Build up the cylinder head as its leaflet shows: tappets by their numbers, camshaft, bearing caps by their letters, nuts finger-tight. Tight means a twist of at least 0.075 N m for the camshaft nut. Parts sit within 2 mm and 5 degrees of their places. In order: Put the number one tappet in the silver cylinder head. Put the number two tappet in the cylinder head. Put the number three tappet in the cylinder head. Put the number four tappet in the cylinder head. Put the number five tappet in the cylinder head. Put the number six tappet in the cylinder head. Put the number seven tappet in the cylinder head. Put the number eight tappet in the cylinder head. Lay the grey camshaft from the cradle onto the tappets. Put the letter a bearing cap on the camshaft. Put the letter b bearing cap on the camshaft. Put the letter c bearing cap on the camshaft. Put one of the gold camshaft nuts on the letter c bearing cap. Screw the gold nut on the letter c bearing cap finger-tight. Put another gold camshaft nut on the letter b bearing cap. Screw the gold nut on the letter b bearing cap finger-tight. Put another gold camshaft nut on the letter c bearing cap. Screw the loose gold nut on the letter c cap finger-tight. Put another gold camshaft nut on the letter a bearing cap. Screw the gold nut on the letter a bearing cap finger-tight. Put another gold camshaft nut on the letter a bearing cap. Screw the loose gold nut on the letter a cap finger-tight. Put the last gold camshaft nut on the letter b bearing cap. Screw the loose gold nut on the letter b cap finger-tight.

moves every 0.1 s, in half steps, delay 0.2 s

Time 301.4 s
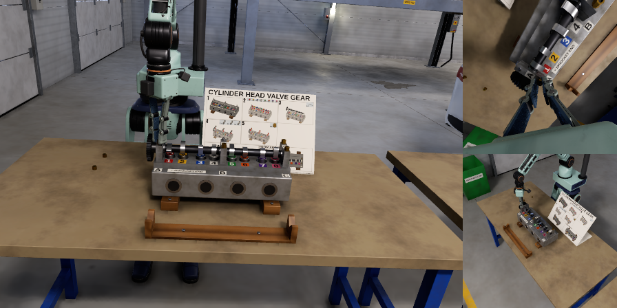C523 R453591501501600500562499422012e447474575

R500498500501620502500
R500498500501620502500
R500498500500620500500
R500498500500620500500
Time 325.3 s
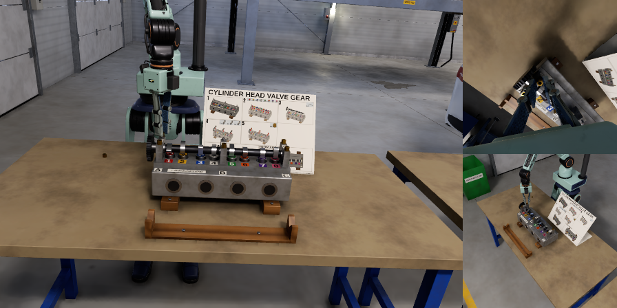C523 R453590515500600500524500597018e425468581

R499500498500380500500
R500502500500380500500
R500500500500382500500
R501500502500380500500e454522492
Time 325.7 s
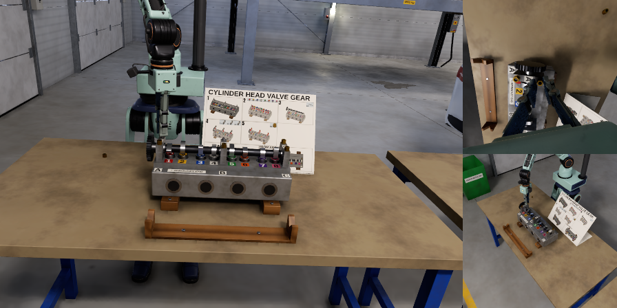C523 R453590515500600500439500580018e418471579

R500500500501380497500
R500500500502388499489
R500500500500430500500
R500500500500474500500
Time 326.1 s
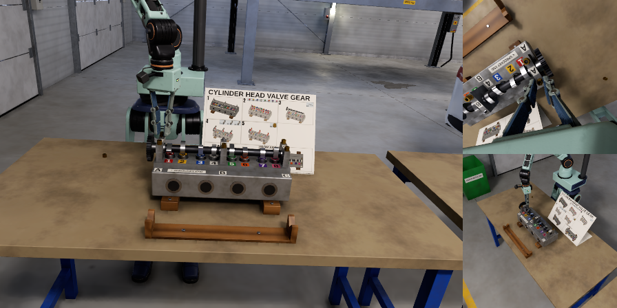C523 R453590515500600500400500498014e408476577

hold
hold
hold
hold
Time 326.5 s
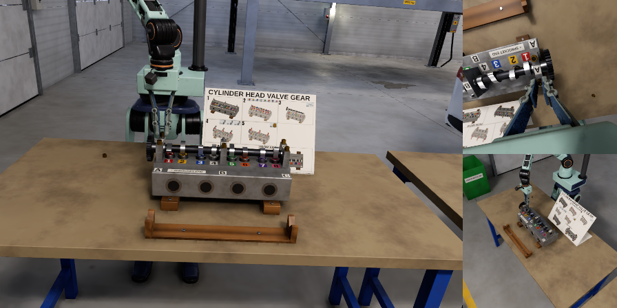C523 R453590515500600500400500493012e408477577

hold
R500502500500550500500
R501502502500600500500
R501502502500618500500
R501502502501620502500
R501502502501622502500
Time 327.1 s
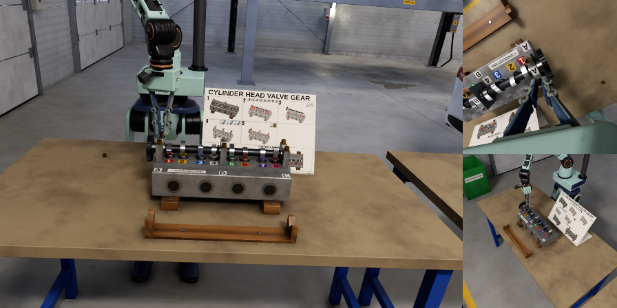C523 R453590515501600500408501539012e413473578

R501502502501620502500
R500502500500618500500
R500502500500620500500
R500502500501620502500
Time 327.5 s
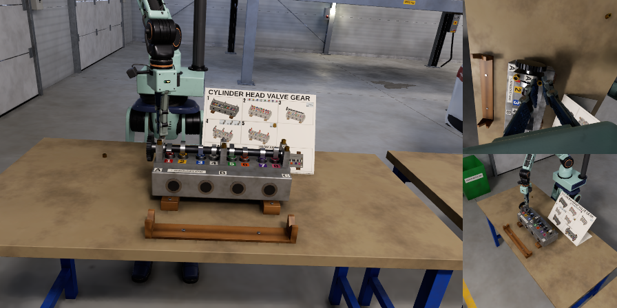C523 R453590515501600500473501596012e422469580

R502502499501622502500
R502502499500622500500
R502502499500620500500
R502502499500620500500
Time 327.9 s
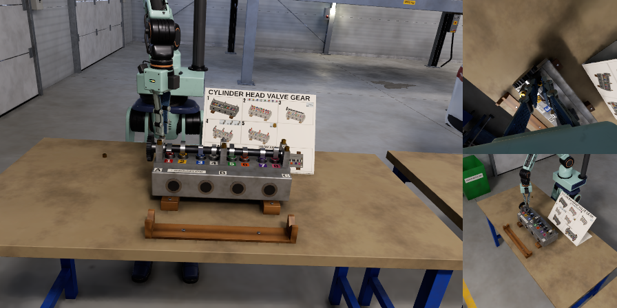C523 R453591515501600500567500574012e430467581

R502502499500622500500
R500502500500618500500
R500502500500618500500
R500502500500620500500
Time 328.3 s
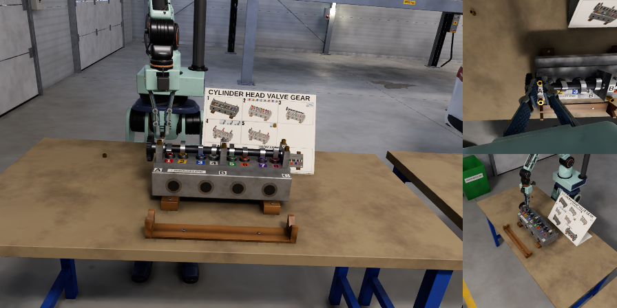C523 R453591516501600500600499505012e438466583

R500502500500618500500
R500502500500618500500e527500501
R500502500500622500500
R500502500500618500500
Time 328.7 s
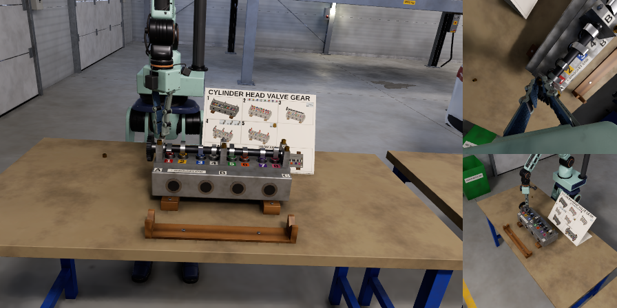C523 R453591516501600500566499425012e445466584

R500502500500620500500
R500502500500620500500
R500502500501620502500
R500502500501622502500
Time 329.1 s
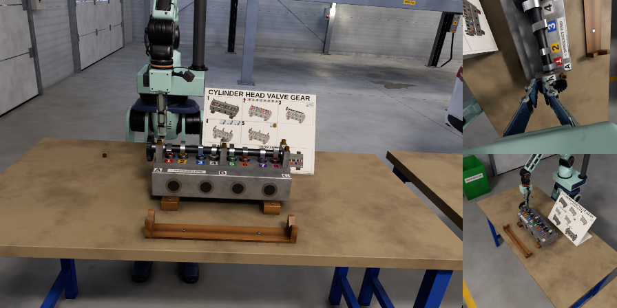C523 R453591515501600499473500404012e452466585

R500502500500618500500
R500502500500618500500
R500500500500612500510
R500500500500572500506
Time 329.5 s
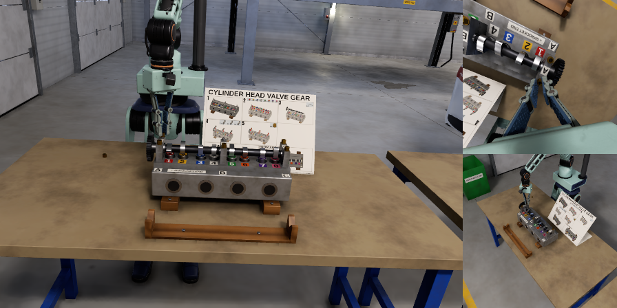C523 R453591515501600500413500451012e460468585

R500500500501524502500
R498502501501504502500
R500500500500492500500
R500500500500450500500
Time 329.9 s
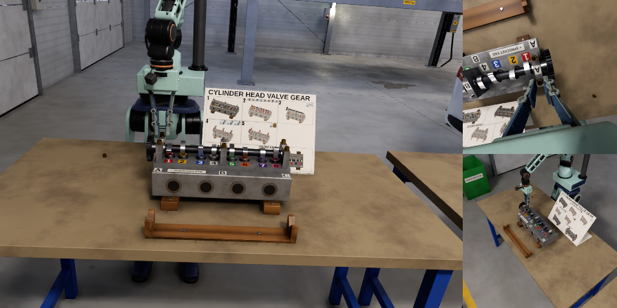C523 R453591515500600500400500493018e463470586

R500498500500404500500
R500498500500382500500
R500498500500382500500
R500500500500380500500
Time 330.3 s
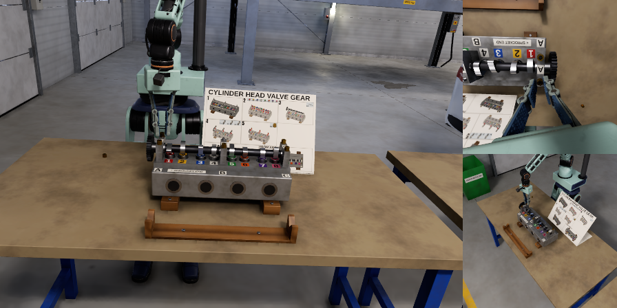C523 R453591516500600500415500448018e458468585

R500500500500378500500
R500500500500382500500
R500500500502380499500
R500500500502382499500e457498493
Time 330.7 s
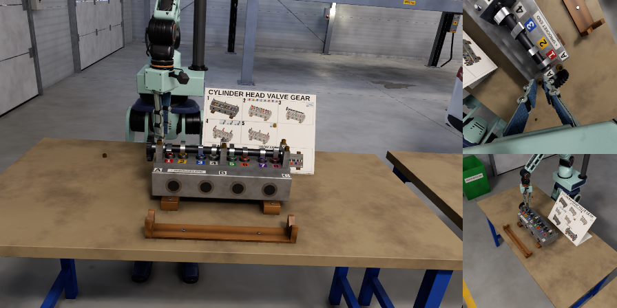C523 R453591516500600500499500400018e450466585

R500500500500378500500
R500500500500378500500
R500500500500382500500
R500500500502380499500
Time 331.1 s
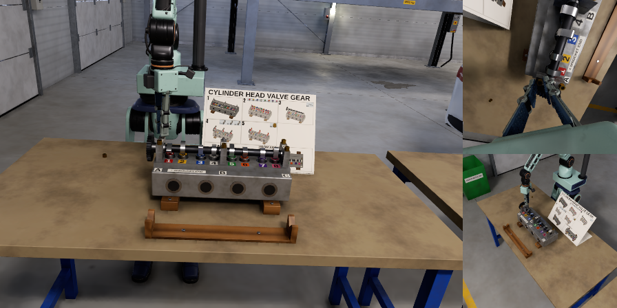C523 R453591516500600500577500436019e442466583

R500500500502380499500
R499500498500382500500
R500502500500382500500
R501502502500380500500
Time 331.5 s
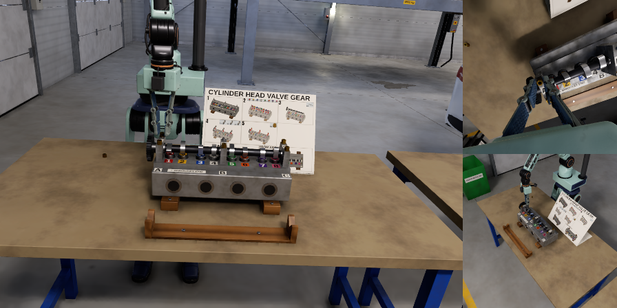C523 R453591515500600500600500509018e435466582

R500500500502380499500
R500500500502380499500
R499500498500378500500
R500500500500380500500
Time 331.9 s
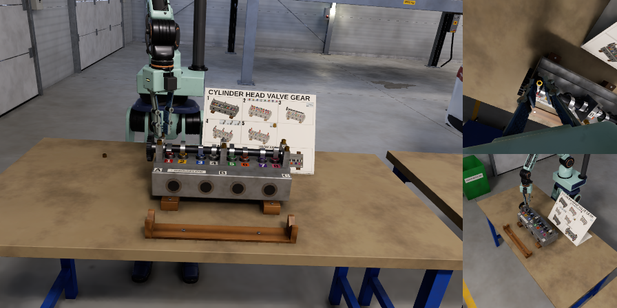C523 R453591515500600500555500584018e428468581

R501500502500380500500
R498500501500380500500
R498500501500378500500
R500502500500378500500e453520491
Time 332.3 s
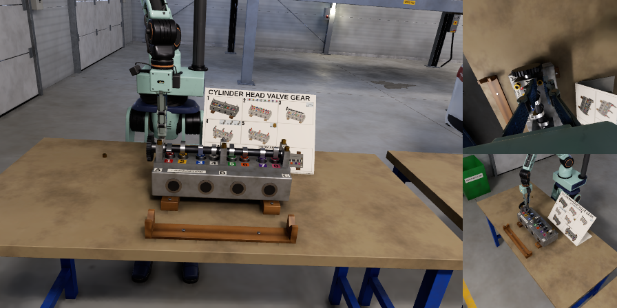C523 R453591515500600500470500595018e420470579

R500502500500382500500
R500502500502382499500
R500502500502390499489
R500500500500430500500
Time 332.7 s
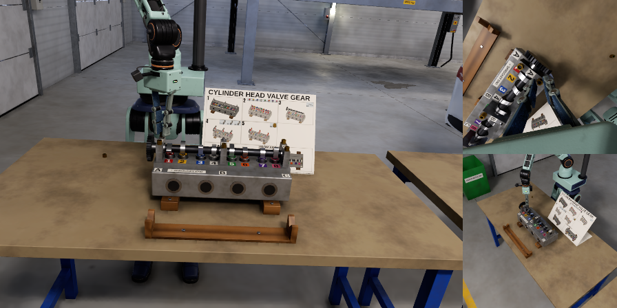C523 R452591515500600500406500535018e411474577

R500500500499474498500
R500500500
hold
hold
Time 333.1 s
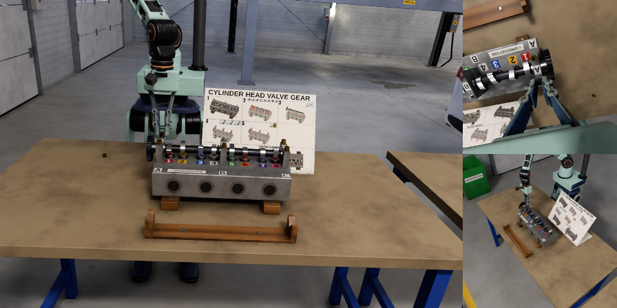C523 R453591515501600499400500493013e407476577

hold
hold
R500500500500550500500
R500500500500600500500
R500500500501618502500
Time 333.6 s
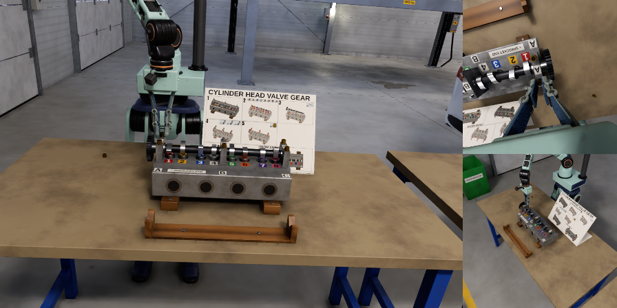C523 R453591515501600500400501507012e409475577

R500500500501620502500
R500500500501622502500
R500500500500620500500
R500500500500620500500
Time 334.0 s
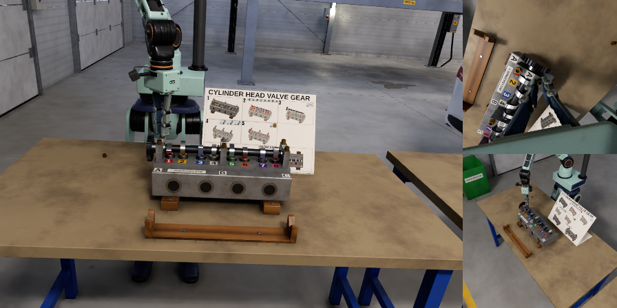C523 R453591515501600500443501582012e418471579

R500500500501620502500
R500500500501620502500
R500500500501618502500
R500500500500620500500
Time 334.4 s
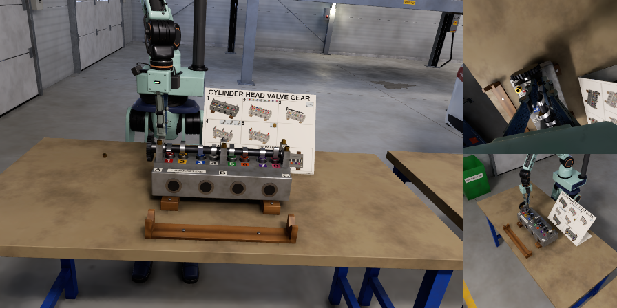C523 R453591515501600500539500592012e426468580

R500500500500620500500
R500500500501618502500
R500500500501620502500
R500500500500622500500
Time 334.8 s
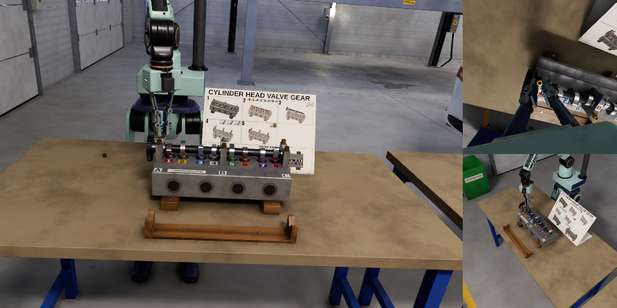C523 R453591515501600500592500538012e434467582

R500500500500618500500
R500500500500620500500e528498505
R501500502500620500500
R500500500500622500500
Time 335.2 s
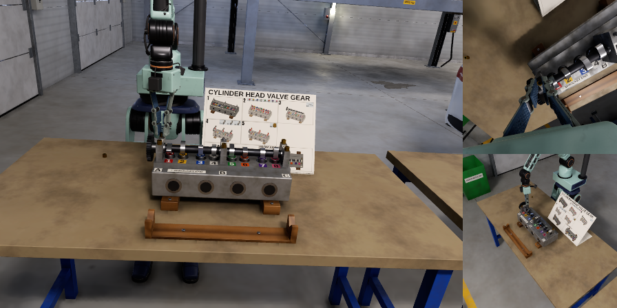C523 R453591515501600500587499452012e441466583

R500500500501620502500
R500500500501618502500
R500500500500622500500
R500500500500618500500
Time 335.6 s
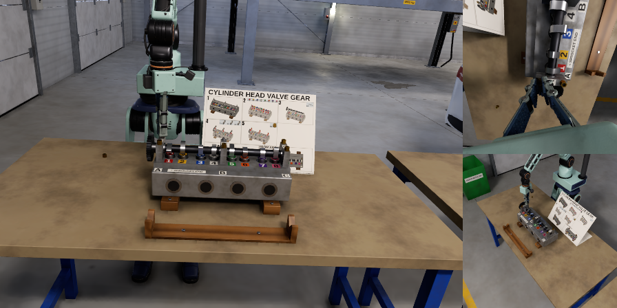C523 R453591515501600500516500401012e448467584

R502500499501620502500
R502500499501620502500
R502500499498620501500
R500500500498620501500
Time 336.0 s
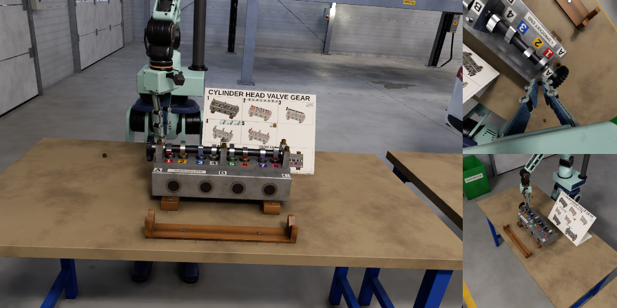C523 R453591516501600501433501426012e456468585

R500500500500612500510
R502500499500572500506
R500500500
hold
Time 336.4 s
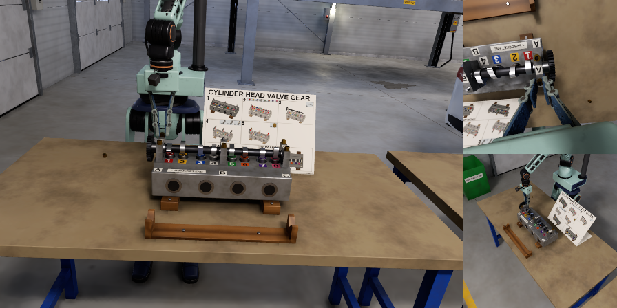C523 R453591515501600500400501493019e463470586

R500500500501492502500
R501498502501450502500e478492500
R501496502500404500500
R497496499500382500500
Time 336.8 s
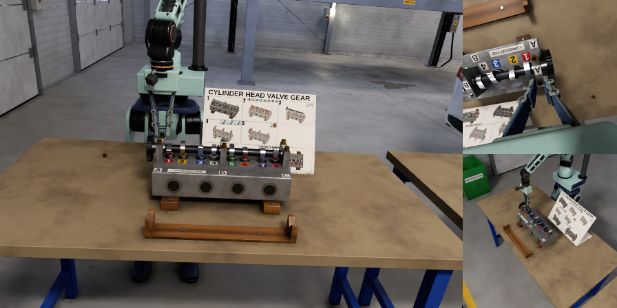C523 R453591516500600500402500478019e462469586

R498498501500380500500
R500500500500380500500
R500500500500382500500
R500500500502382499500
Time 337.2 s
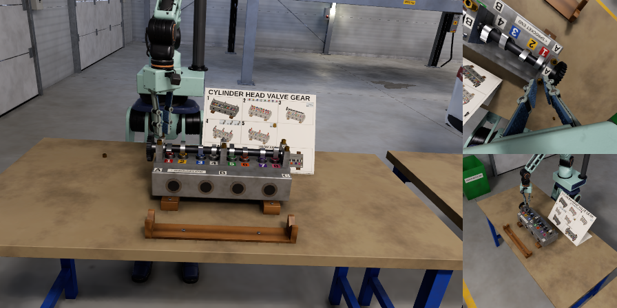C523 R453591516500600500465500406019e453467585

R500500500502380499500
R499500498500378500500
R500500500500378500500
R501500502500382500500
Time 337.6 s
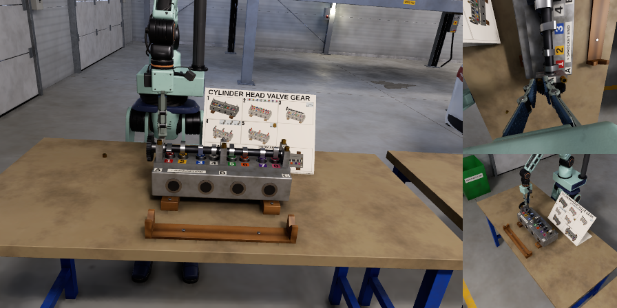C523 R453591515500600500542500409019e446466584

R500500500502382499500
R500500500502378499500
R499500498500378500500
R500502500500380500500
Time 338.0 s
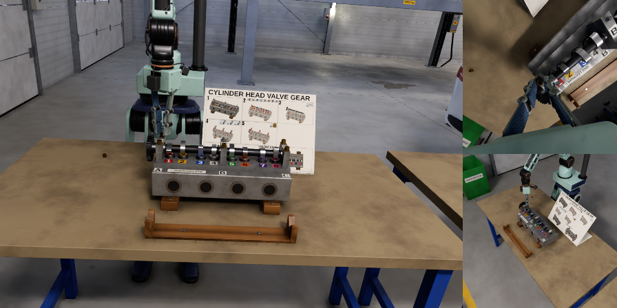C523 R453591515500600500597500476019e439466583

R500502500500382500500
R500500500502380499500
R500500500502378499500
R500500500500380500500
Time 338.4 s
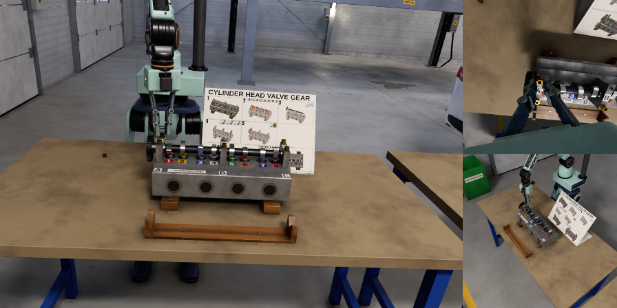C523 R453591515500600500579500561019e432467582

R500500500500380500500
R500500500500380500500e457510493
R500500500500380500500
R498500501500378500500
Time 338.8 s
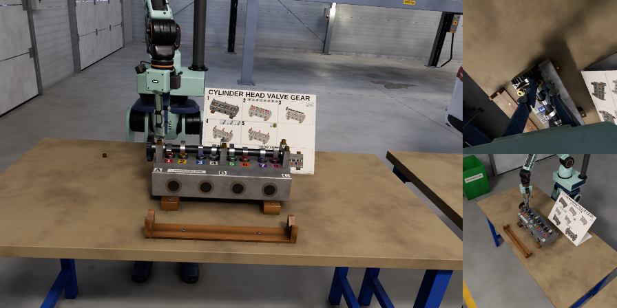C523 R453591515500600500503500600019e424469580

R501502502502380499500
R500502500502380499500
R499504498500378500500
R500504500499382498500
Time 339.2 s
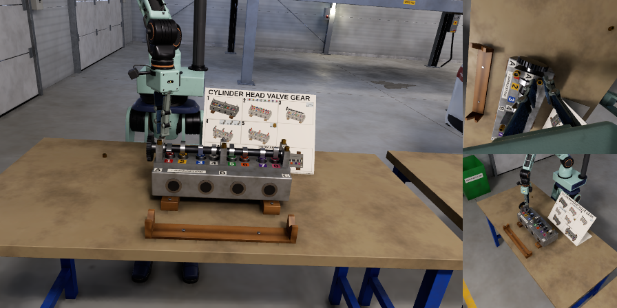C523 R453591515500600500422500563019e415472578

R501502502500390500489
R500500500500430500500
R500500500500474500500
hold
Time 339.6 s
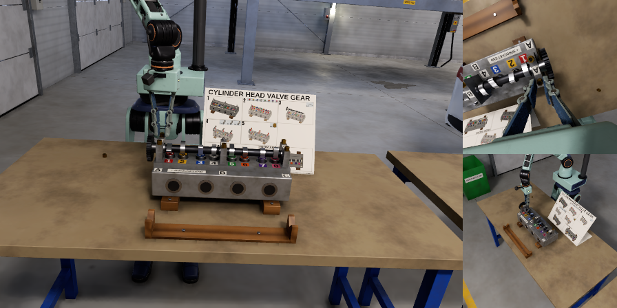C523 R453591515500600500400500495014e409476577

hold
hold
hold
hold
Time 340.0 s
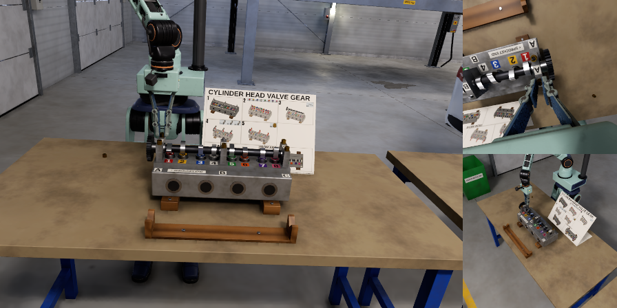C523 R453591515500600499400500493012e409476577

R500500500500548500500
R500500500500598500500
R500500500500618500500
R500500500500616500500
R500500500500616500500
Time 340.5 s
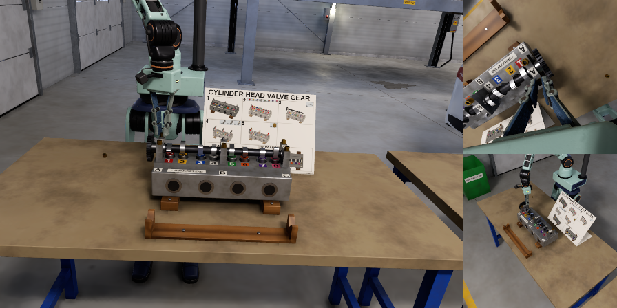C523 R453591515500600500413501549012e414473578

R500500500500618500500
R500500500500618500500
R500500500501620502500
R500500500501620502500
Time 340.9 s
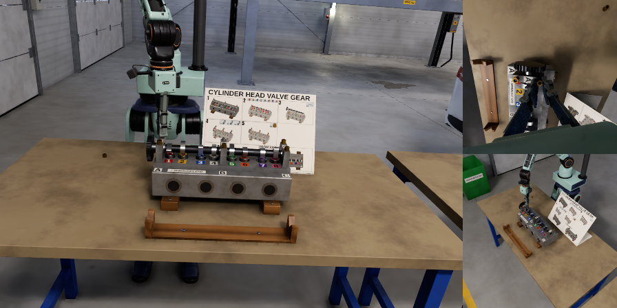C523 R453591515501600499481501598012e422469580

R500500500500618500500
R500500500500618500500e528494505
R500500500500620500500
R500500500500618500500
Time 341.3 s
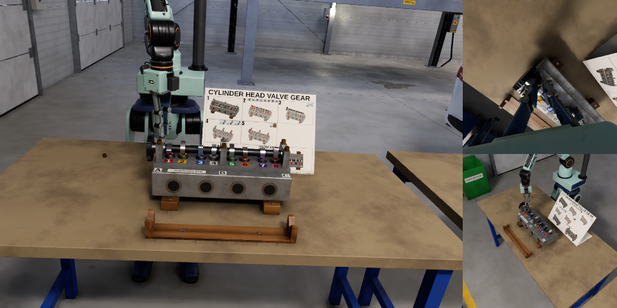C523 R453591515501600500564500577012e430467581

R500500500500616500500
R500500500500616500500
R500500500500618500500
R500500500501620502500
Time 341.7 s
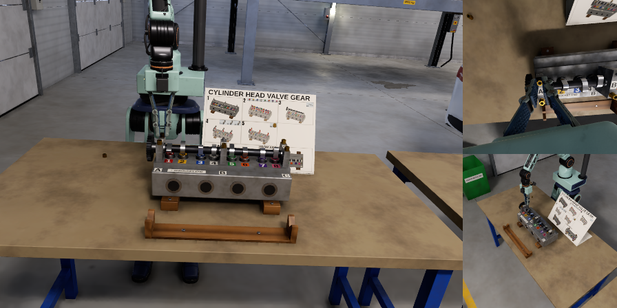C523 R453591515501600499599499488012e437466582

R500500500501620502500
R500500500500618500500
R500500500500616500500
R500500500500616500500
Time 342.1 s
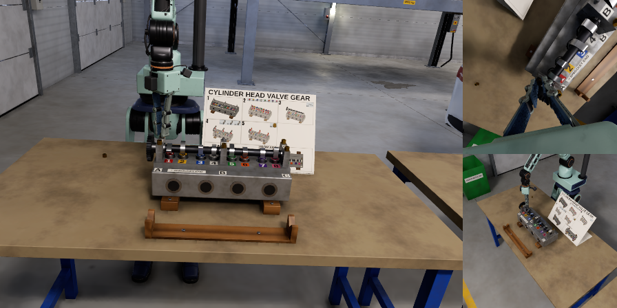C523 R453592515501600500562500421012e445466583

R500500500500618500500
R500500500500620500500
R500500500501614502500
R500500500501594502500
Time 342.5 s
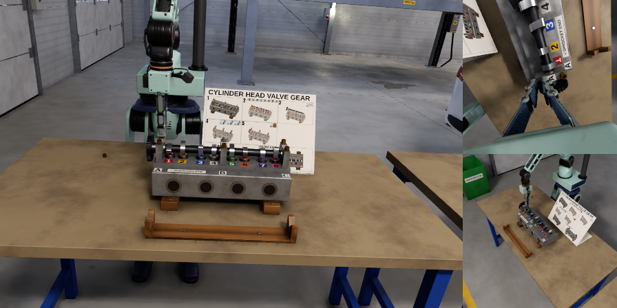C523 R453592515501600500478500402012e452467584

R500500500500574500500
R500500500498560501500
R500500500501550502500
R500500500500540500500
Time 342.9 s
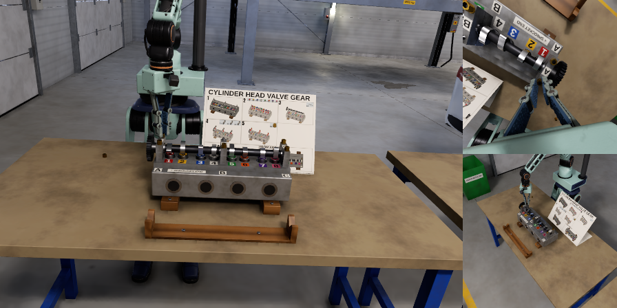C523 R453592516501600500427500432012e457468585

R500500500500534500500
R500500500500530500500
R500500500500524500500
Re498498501
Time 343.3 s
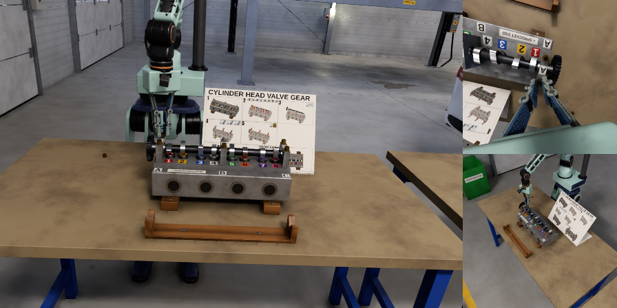C523 R453592516501600500411501454012e460469585

R500500500500506500500
hold
hold
R500500500500500500510
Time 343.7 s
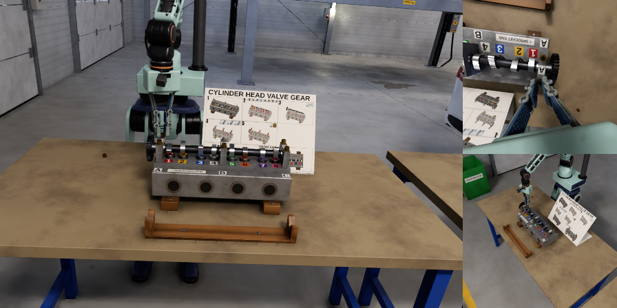C523 R453592515501600500409501459013e460469585

R500500500500500500505
hold
hold
hold
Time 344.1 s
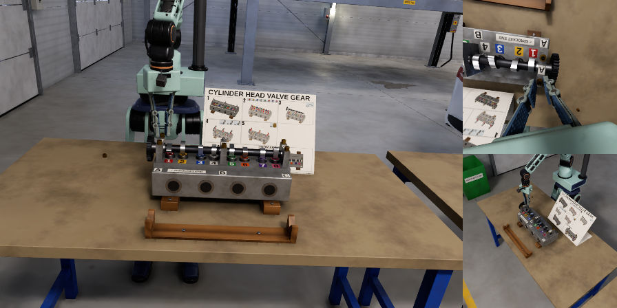C523 R453592515501600500409501459018e460469585

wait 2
R500478500
R498456501500496500500
R485444513500478500500
R469446526500458500509
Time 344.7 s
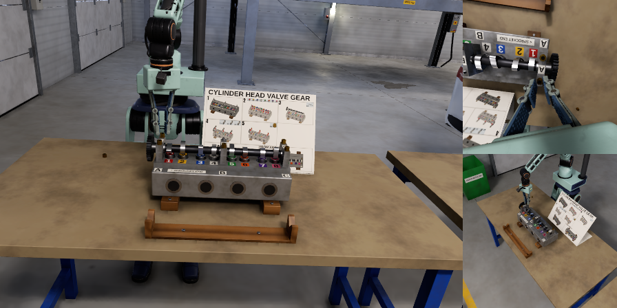C523 R453587516501600500409501458018e459467587

R449464542500440500500
R435486554500432500500
R429510560501428502500
R431528559501426502500
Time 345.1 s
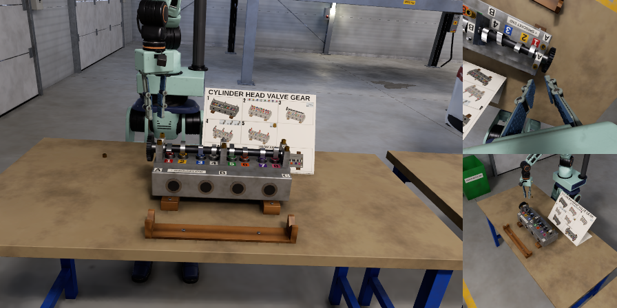C523 R443579524501600499433500425027e450459596

R433542555503426501500
R436546552502426499500
R436550552500426500500
R438550551500428500500
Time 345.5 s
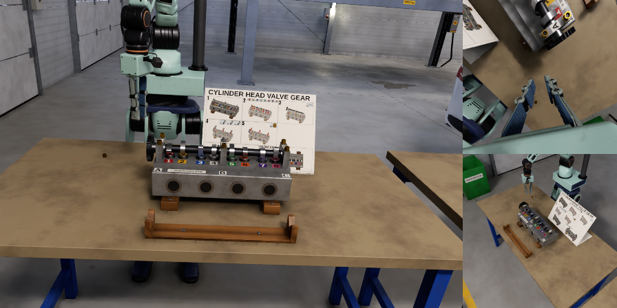C523 R428587536501600500483500402027e441457598

R436552552501426502500
R438554551501426502500
R441554552500426500500
R440554550500426500500
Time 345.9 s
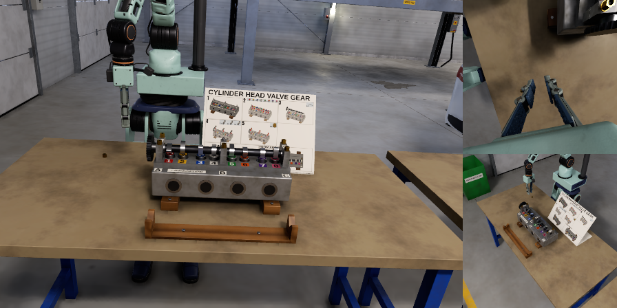C523 R414599547500600500536500407027e431458595

R440554550500426500500
R441558549500426500500
R443562548500426500500
R446564546500428500500
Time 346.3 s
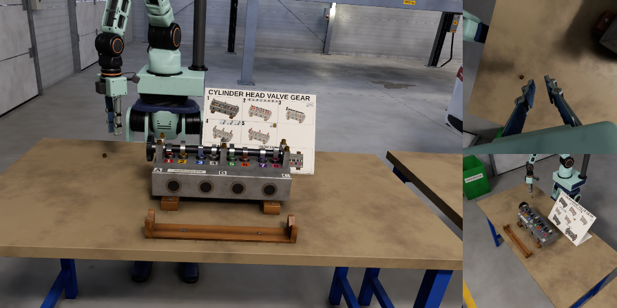C523 R401611557501600500580499439027e417462592

R454564538500432500500
R464564532498436501500
R479550519499454503500
R491534508501472502500
